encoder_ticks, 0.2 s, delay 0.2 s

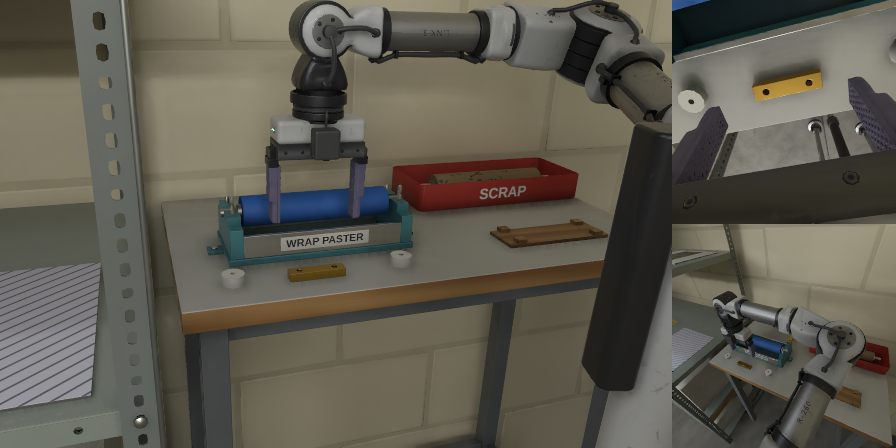R joints 2 110 -84 106 -69 89 89, 517 384 88, -1 1 -100, 28 -96 -1, 96. Torso joints 554. Camera -228 385 350, 94 -4 -35, -3 -100 3
2068,3294,1092,3249,1257,3066,3056,96,554

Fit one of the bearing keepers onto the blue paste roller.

2069,3281,1073,3276,1239,3043,3073,96,554
